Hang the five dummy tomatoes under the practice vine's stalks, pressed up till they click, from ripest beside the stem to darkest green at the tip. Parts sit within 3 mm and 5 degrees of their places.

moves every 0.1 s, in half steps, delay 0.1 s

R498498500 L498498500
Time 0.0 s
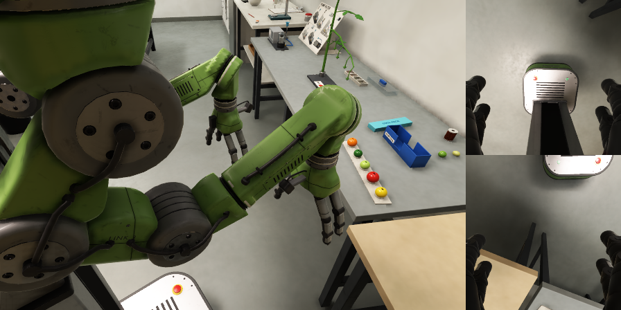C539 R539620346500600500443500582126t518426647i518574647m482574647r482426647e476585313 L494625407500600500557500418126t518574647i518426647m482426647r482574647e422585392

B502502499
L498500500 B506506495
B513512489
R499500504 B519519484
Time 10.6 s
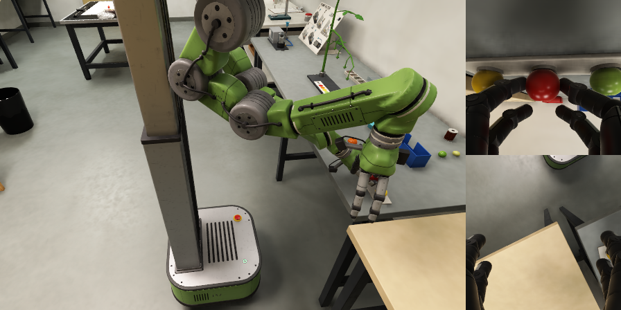C539 R576620360500600500533500594126t518426647i518574647m482574647r482426647e511585392 L620659417581558490513500599031t518523646i518475646m482479646r482524646e513602472

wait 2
L498488502
L497472503
L498450510
L498432520
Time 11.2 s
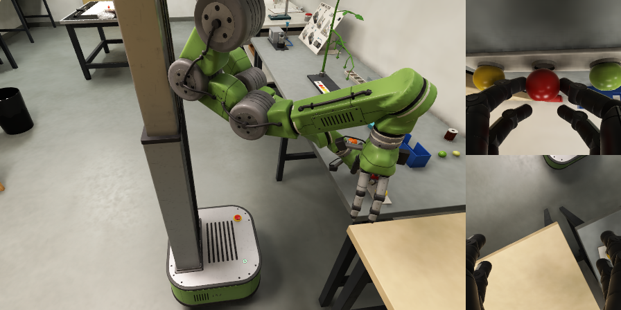C539 R576620360500600500533500594126t518426647i518574647m482574647r482426647e511585392 L620657417581558489513500599031t518523646i518475646m482479647r482526647e513602473

L496424544498498500500
L492428572
L490448594498496500500
L491466608500494500500
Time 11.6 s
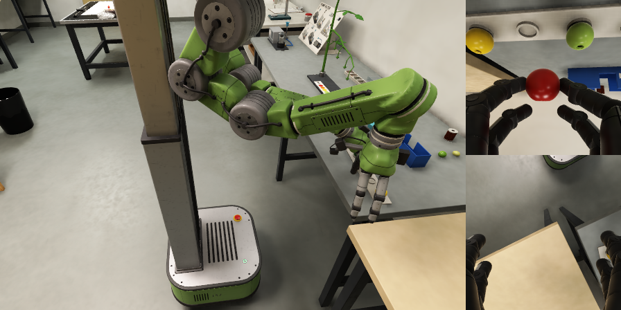C539 R576620360500600500533500594126t518426647i518574647m482574647r482426647e511585392 L620643425581558489512501599031t518523646i518475646m482479647r482526647e508601479

L489482614500494500500
L490488612500492498500
L490490612498492498500
L489488614498492498500
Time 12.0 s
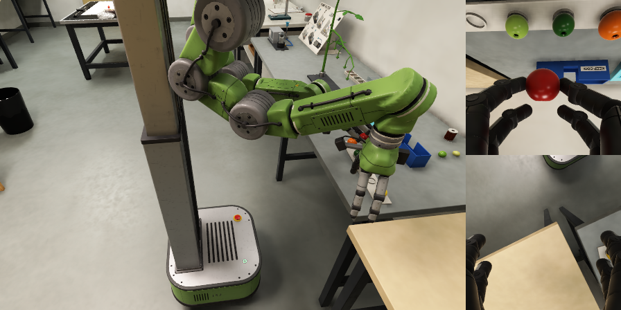C539 R576620360500600500533500594126t518426647i518574647m482574647r482426647e511585392 L617638448581558492509501600031t518523646i518475646m482479647r482526647e499602490

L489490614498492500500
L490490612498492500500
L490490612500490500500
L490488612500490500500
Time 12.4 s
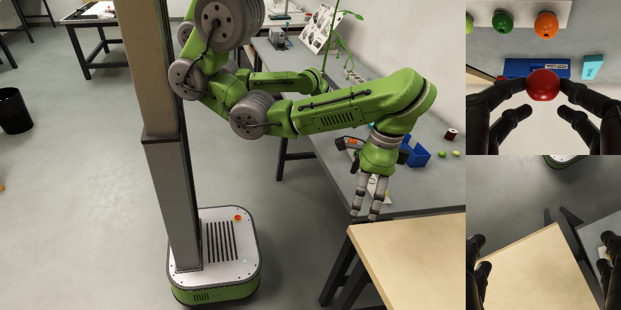C539 R576620360500600500533500594126t518426647i518574647m482574647r482426647e511585392 L616636471582557495504503600031t518523646i518475646m482479647r482526647e490602495

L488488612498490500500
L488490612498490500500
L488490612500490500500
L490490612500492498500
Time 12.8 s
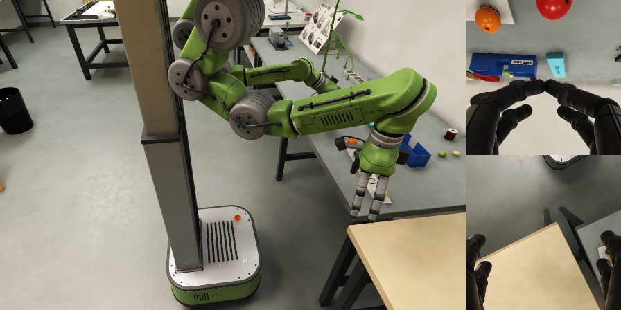C539 R576620360500600500533500594126t518426647i518574647m482574647r482426647e511585392 L613633495582557499498505600000t518506640i518497638m482479647r482526647e485601496

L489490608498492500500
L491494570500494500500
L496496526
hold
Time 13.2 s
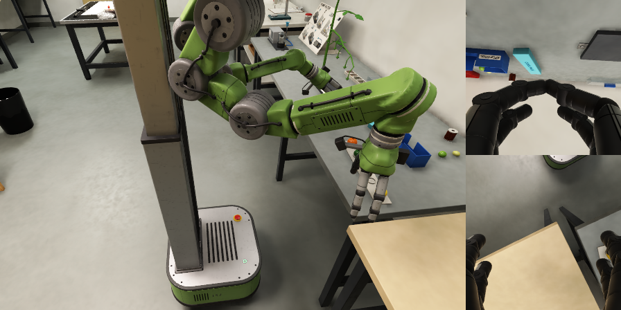C539 R576620361500600500533500594126t518426647i518574647m482574647r482426647e511585392 L612632515582557503493505600000t518507640i518497638m482479647r482526647e485601496

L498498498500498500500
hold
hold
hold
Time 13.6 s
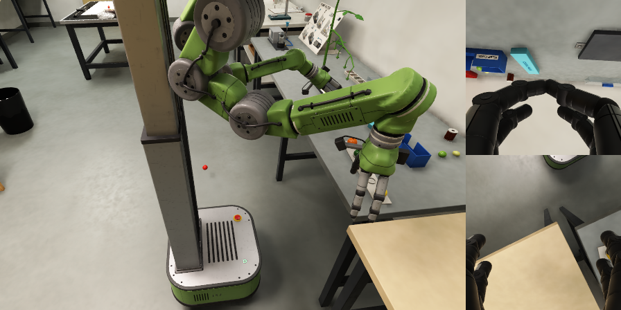C539 R576620360500600500533500594126t518426647i518574647m482574647r482426647e511585392 L612632515582557504492505600000t518507640i518497638m482479647r482526647e485601496

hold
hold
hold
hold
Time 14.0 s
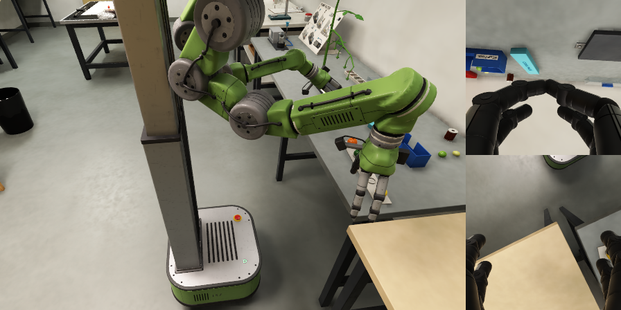C539 R576620361500600500533500594126t518426647i518574647m482574647r482426647e511585392 L612632515582557504492505600000t518507640i518497638m482479647r482526647e485601496

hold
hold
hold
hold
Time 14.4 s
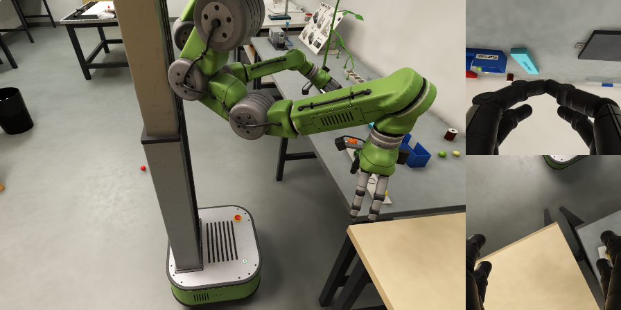C539 R576620360500600500533500594126t518426647i518574647m482574647r482426647e511585392 L612632515582557504492505600000t518507640i518497638m482479647r482526647e485601496

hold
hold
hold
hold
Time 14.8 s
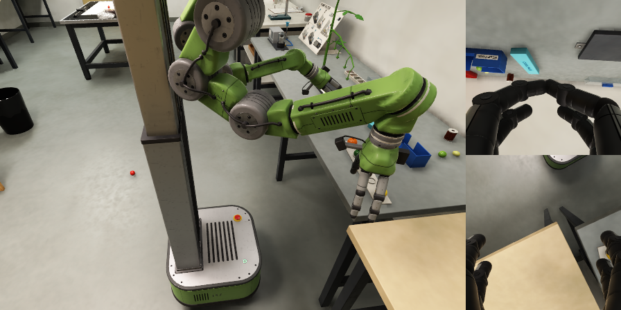C539 R576620360500600500533500594126t518426647i518574647m482574647r482426647e511585392 L612632515582557504492505600000t518507640i518497638m482479647r482526647e485601496

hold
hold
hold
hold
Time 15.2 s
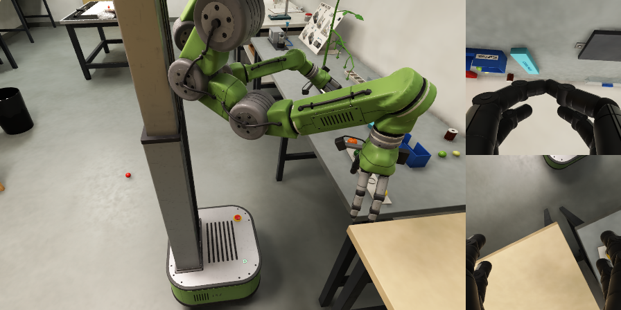C539 R576620360500600500533500594126t518426647i518574647m482574647r482426647e511585392 L612632515582557504492505600000t518507640i518497638m482479647r482526647e485601496

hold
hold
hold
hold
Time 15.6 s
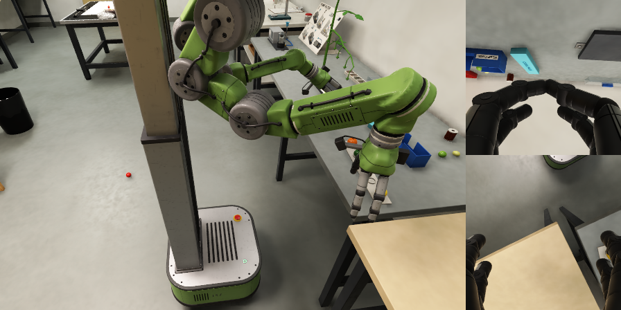C539 R576620360500600500533500594126t518426647i518574647m482574647r482426647e511585392 L612632515582557504492505600000t518507640i518497638m482479647r482526647e485601496

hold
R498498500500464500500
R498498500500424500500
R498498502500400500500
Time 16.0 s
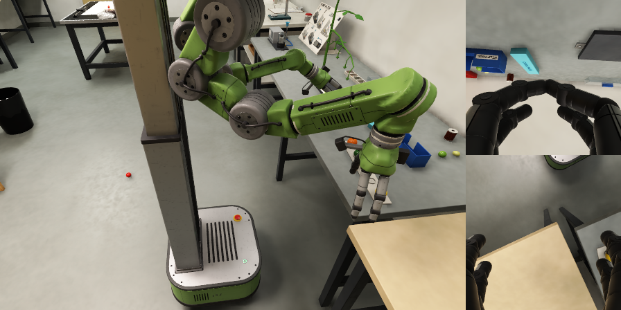C539 R576620360500600500524500597126t518426647i518574647m482574647r482426647e511585392 L612632515582557504492505600000t518507640i518497638m482479647r482526647e485601496

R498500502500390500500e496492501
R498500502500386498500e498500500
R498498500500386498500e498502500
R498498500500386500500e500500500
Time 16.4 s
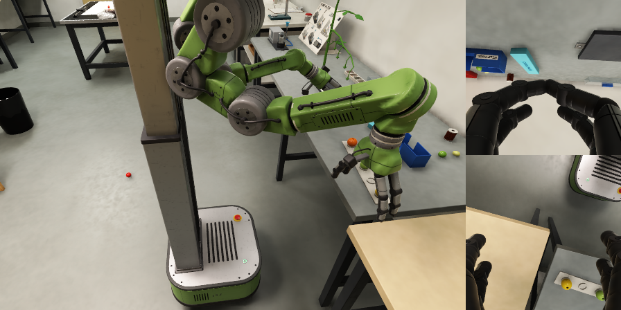C539 R576620361500600501450500587126t518426647i518574647m482574647r482426647e510583392 L612632515582557504492505600000t518507640i518497638m482479647r482526647e485601496

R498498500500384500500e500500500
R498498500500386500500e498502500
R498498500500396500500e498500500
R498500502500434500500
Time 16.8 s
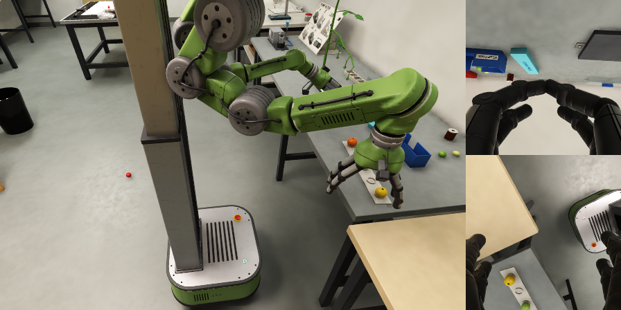C539 R576620360500600501402500521126t518426647i518574647m482574647r482426647e511582392 L612632515582557504492505600000t518507640i518497638m482479647r482526647e485601496

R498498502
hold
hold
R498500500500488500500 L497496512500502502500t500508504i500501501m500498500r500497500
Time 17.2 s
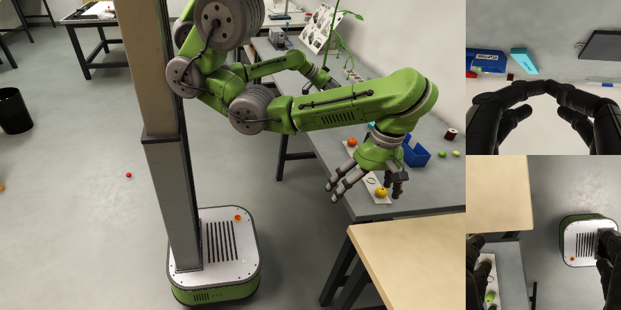C539 R576620361499600501400499492126t518426647i518574647m482574647r482426647e511582392 L612632515582557504492505600000t518507640i518497638m482479647r482526647e485601496

R498500500500476500500e500508500 L496496526499502504500t500523506i500473508m500492500r500503500e506496501
R498498502500472498500 L491494549501502506500t500528506i500468508m500488500r500508500e517494506
R498498502500472498500 L487492571502504511500t500521503i500471506e525494509
R498498500500472500500 L474494589503504515500i500486502
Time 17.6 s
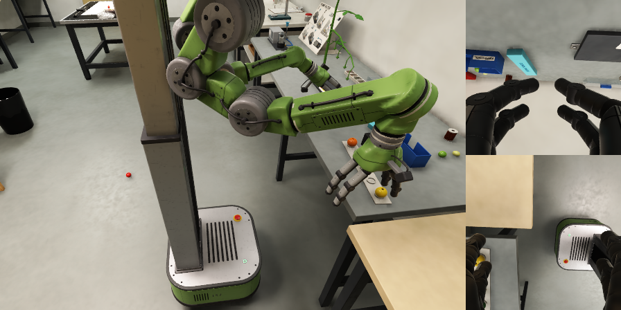C539 R576620360500600501402500479126t518426647i518574647m482574647r482426647e511583392 L611631521580559503493505600030t518525646i518480645m482473647r482527647e487601497

R498498500500470500500e500502500 L462498598502504519500t500502500
R498498502498472500500 L446504597502506519500
R498498502498472500500 L431506589502506519500
R498498500500472500500 L421512581502506521500t500499500i500501500
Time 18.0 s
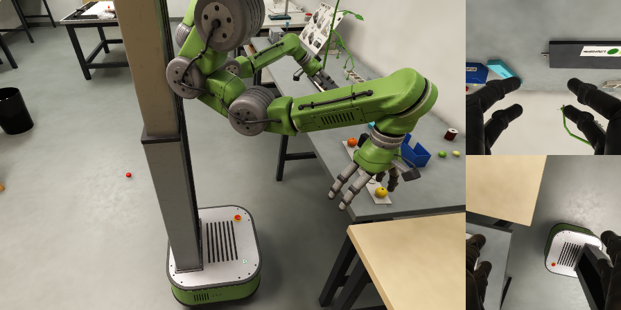C539 R576620360500600500409500459126t518426647i518574647m482574647r482426647e511583392 L604631540573568501497503600052t518535647i518466647m482467647r482533647e492599500

R496500499500470500500e500502498 L416514574502504521500
R496500499500472500500 L412514567502504519500
R498500500500472500500 L407516561502506521500
R500500500500472500500 L403516559502506521500
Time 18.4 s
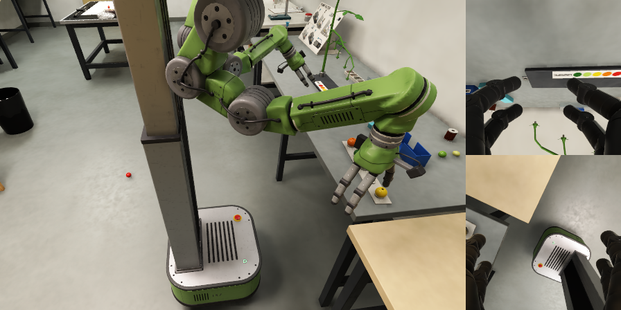C539 R576620361500600500419500441126t518426647i518574647m482574647r482426647e510582392 L586634555564577499500502600051t518534647i518467647m482467647r482533647e493598503

R498500500500472500500 L402514554504506521500
R498498500500472500500e500500500 L400516548504506521500
R498498500500470500500 L398514543502504521500
R498498500500470500500 L399514539502504519500
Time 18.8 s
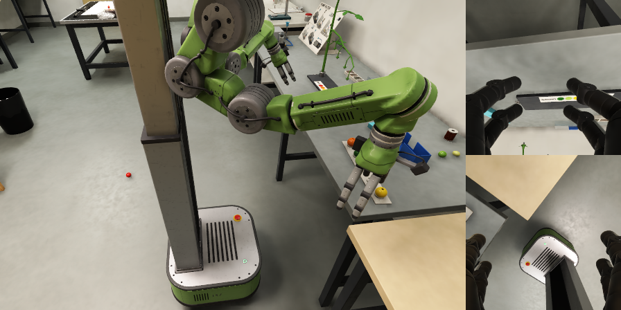C539 R576620360499600500433499426126t518426647i518574647m482574647r482426647e510581392 L566638567552585497505500600051t518534647i518467647m482467647r482533647e492596505

R498498500500472500500e500506500 L406514535502504519500e497494503
R498500500500472498500 L422510530500504516500e498490510
R498500500500472498500 L440508524501504513500
R498500500500472500500 L460504516502502509500
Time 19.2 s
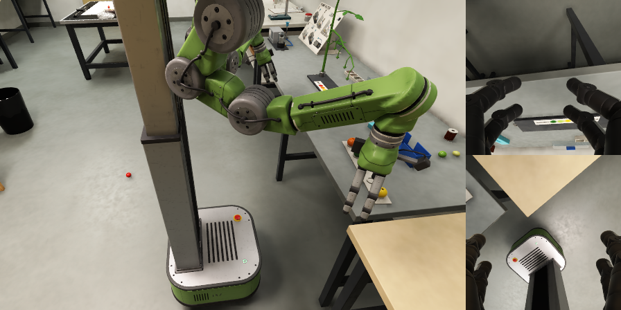C539 R576620361500600500450500413126t518426647i518574647m482574647r482426647e510582392 L547641574542591496508500600051t518534647i518467647m482467647r482533647e491595507

R498500500500474500500 L472506508501500506500
R498498500500484500500 L487500503501500504500
hold
hold
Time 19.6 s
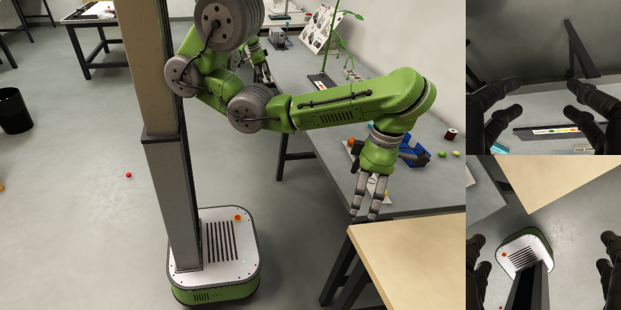C539 R576620361500600500466500406126t518426647i518574647m482574647r482426647e510581392 L541641577538593496509500600051t518534647i518467647m482467647r482533647e490594508

R498500498500500500500
L498500500
R498498500
B500501502
B499504507
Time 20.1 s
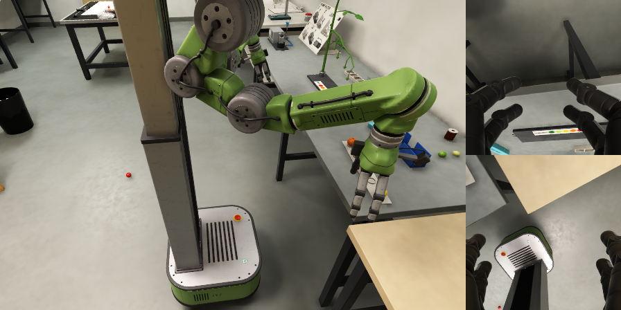C539 R576620361500600500466500406126t518426647i518574647m482574647r482426647e510581392 L541641577537593497509500600051t518534647i518467647m482467647r482533647e490594508

B498509516
B497515525
B496520533
B495524541
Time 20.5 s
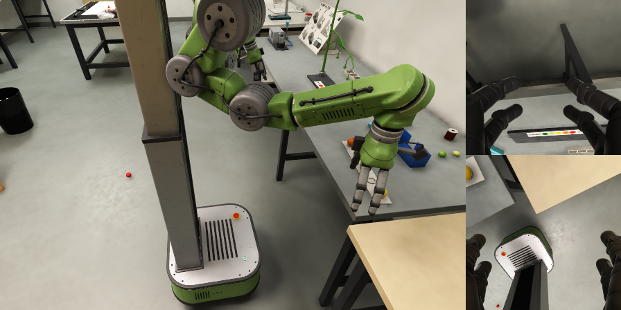C539 R578620367500600500470500404126t518426647i518574647m482574647r482426647e511581397 L534641582537593499505499600051t518534647i518467647m482467647r482533647e487594512

B493529549
B492533556
B491536562
B490539568
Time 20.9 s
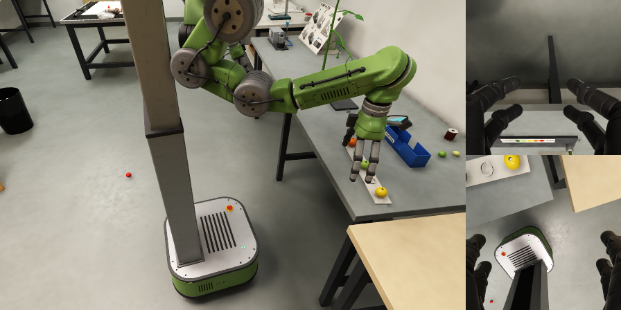C539 R583620394500600500484500401126t518426647i518574647m482574647r482426647e513581414 L511641601537593503492500600051t518534647i518467647m482467647r482533647e473594524

B489542573
B488545578
B487547582
B487548583
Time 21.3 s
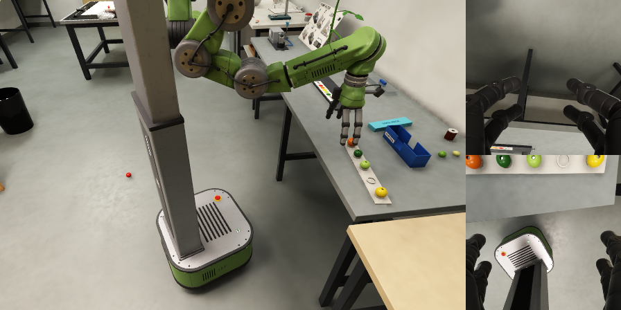C539 R585620435500600500505500400126t518426647i518574647m482574647r482426647e511581440 L470641622536593511471500596051t518534647i518467647m482467647r482533647e450594539

B487549585
B487550586
B487550586
B487549585
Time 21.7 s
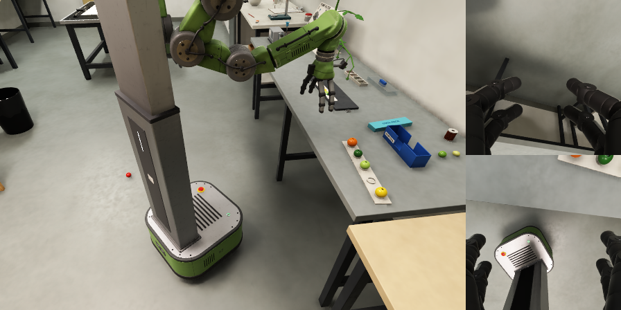C539 R575620482500600499529499404126t518426647i518574647m482574647r482426647e503581469 L418642635532593519449500586051t518534647i518467647m482467647r482533647e419594550

B487548584
B487547581
B488545577
R501500496 B489542573
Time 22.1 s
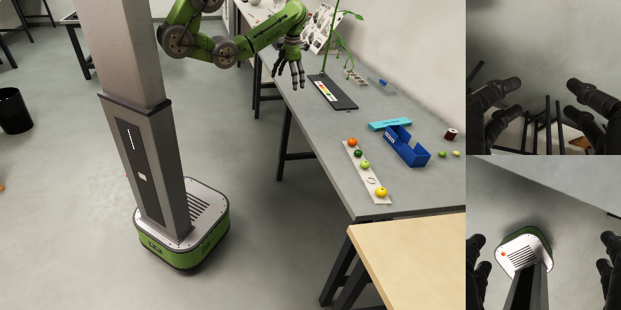C539 R554620525500600499551499414126t518426647i518574647m482574647r482426647e487581494 L365642636526593526429500571051t518534647i518467647m482467647r482533647e386594553

L501498496500500500500 B490539568
B491536562
B492532555
B493527548
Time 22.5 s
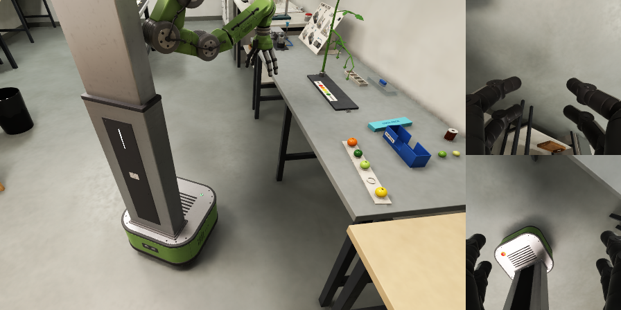C539 R529620556500600499567499426126t518426647i518574647m482574647r482426647e470581512 L322642626521593531417500555051t518534647i518467647m482467647r482533647e359594549

B495523540
B496519532
L504496499 B497514524
B498509516
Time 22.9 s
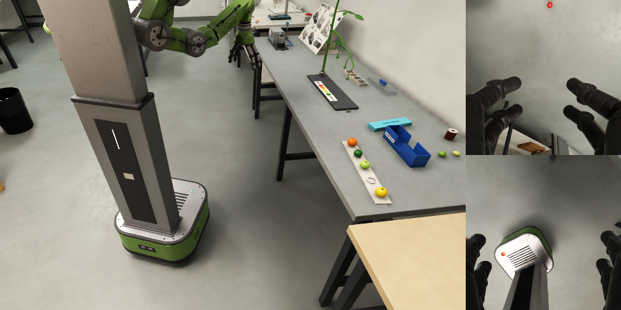C539 R511620571500600499576499435126t518426647i518574647m482574647r482426647e459581521 L297642616517593534410500545051t518534647i518467647m482467647r482533647e344594544

hold
hold
hold
R502502498 L502500498 B500500500
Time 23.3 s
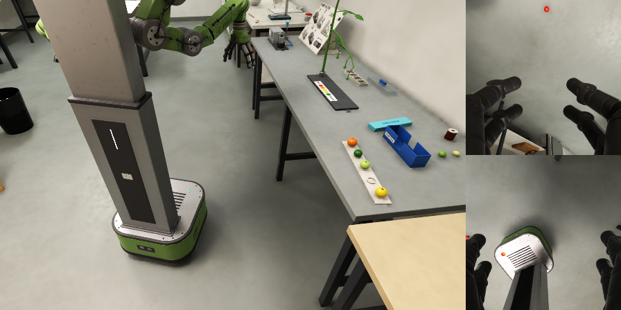C539 R507620575500600500578499437126t518426647i518574647m482574647r482426647e456581523 L292642613516593534409500542051t518534647i518467647m482467647r482533647e340594543

R498510498e500510500 L498510498e500510500
R497522497e500524500 L497524497e500524500
R498536498e500538500 L498536498e500538500
R500546500e500546500 L500546500e500544500
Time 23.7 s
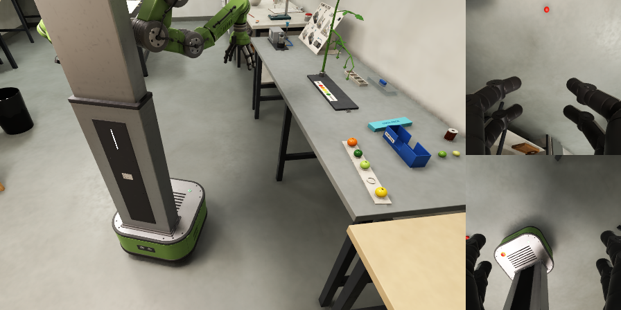C539 R508622574500600500578500437126t518426647i518574647m482574647r482426647e456583523 L292644613516593534409500542051t518534647i518467647m482467647r482533647e340596543

R500556498e500552500 L502554500e500548500
R500554498e498552500 L500554498e500550500
R500546498e500548500 L500546498e500548500
R500544498e500546500 L498544498e500546500
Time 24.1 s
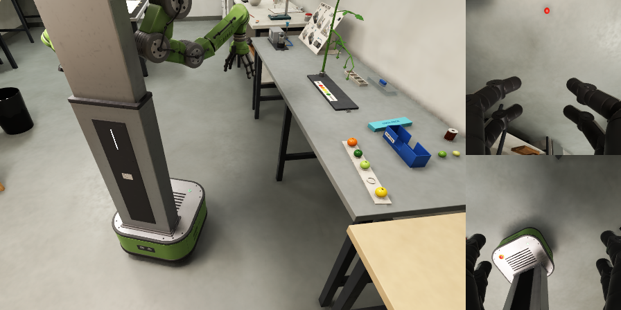C539 R507633575500600499578500437126t518426647i518574647m482574647r482426647e455594523 L292655613516593534409500542051t518534647i518467647m482467647r482533647e340606543

R500544498e500546500 L500544498e500546500
R500544498e500544500 L500542498e500546500
R500544498e500544500 L500542498e500544500
R500544498e500546500 L500544498e500544500
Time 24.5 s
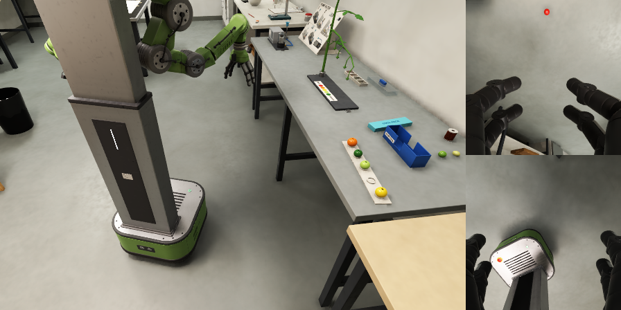C539 R508643575500600500578500437126t518426647i518574647m482574647r482426647e456603523 L292664613516593534409500542051t518534647i518467647m482467647r482533647e340616543

R500542498e500544500 L500544498e500544500
R498542500e500542500 L500542498e500544500
R498542500e500542500 L498540500e500544500
R500536498e500540500 L498536500e498542502
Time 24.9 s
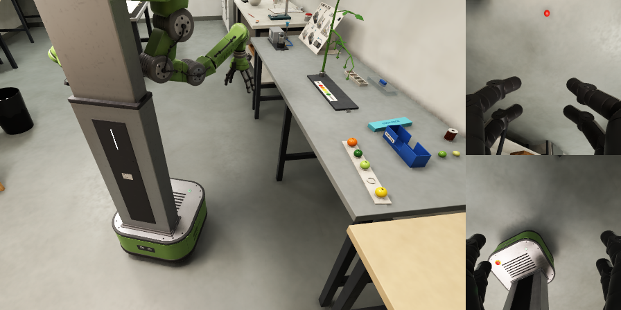C539 R507652575500600500578500437126t518426647i518574647m482574647r482426647e456613523 L292674613516593534409500542051t518534647i518467647m482467647r482533647e340625543

R500526498e502532500 L500526498e500536502
R500512498 L500512498
hold
hold
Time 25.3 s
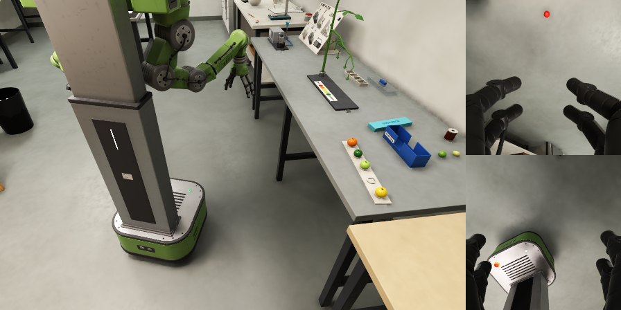C539 R507658575500600500578500437126t518426647i518574647m482574647r482426647e456619523 L292679613516593534409500542051t518534647i518467647m482467647r482533647e340632543

hold
hold
R500502498e500504500 L500502498e500504500
R500512498e500512500 L500510498e500512500
R500520498e500520500 L500520498e500520500
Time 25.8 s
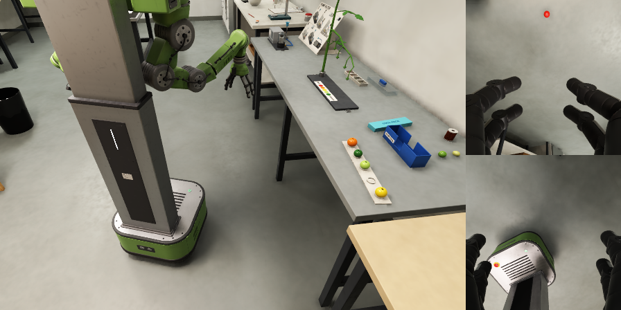C539 R507658575500600500578500437126t518426647i518574647m482574647r482426647e456619523 L292679613516593534409500542051t518534647i518467647m482467647r482533647e340632543

R500518498e500520500 L500520500e500520500
R500508500
hold
hold
